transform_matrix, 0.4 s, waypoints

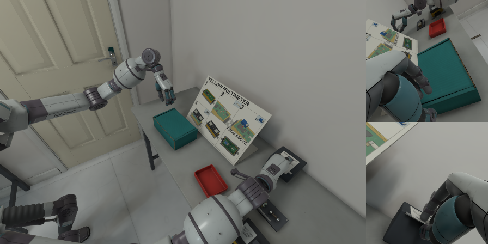R 1135 -406 883, 72 7 -69, 68 7 72, 7, tips 21 44 152, 30 70 154, 5 72 155. L 858 193 943, 0 0 -100, -30 95 0, 30, tips 21 -33 153, 30 -83 155, 6 -84 154. Base. Camera 567 -559 1516, 35 64 -68, 88 -47 1
right matrix: -0.103 0.685 0.721 1.135 0.995 0.075 0.071 -0.406 -0.005 0.725 -0.689 0.883; gripper: 0.007; thumb: 0.021 0.044 0.152; index: 0.030 0.070 0.154; middle: 0.005 0.072 0.155
left matrix: -0.954 -0.300 -0.004 0.858 -0.300 0.954 -0.003 0.193 0.004 -0.002 -1.000 0.943; gripper: 0.030; thumb: 0.021 -0.033 0.153; index: 0.030 -0.083 0.155; middle: 0.006 -0.084 0.154
base: 0.000 0.000 0.000

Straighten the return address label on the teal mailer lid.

right matrix: -0.103 0.689 0.717 1.133 0.995 0.074 0.072 -0.406 -0.003 0.721 -0.693 0.892; gripper: 0.003; thumb: 0.021 0.046 0.152; index: 0.030 0.069 0.154; middle: 0.006 0.070 0.154
left matrix: -0.954 -0.301 -0.004 0.858 -0.301 0.954 -0.003 0.193 0.005 -0.002 -1.000 0.943; thumb: 0.022 -0.033 0.153
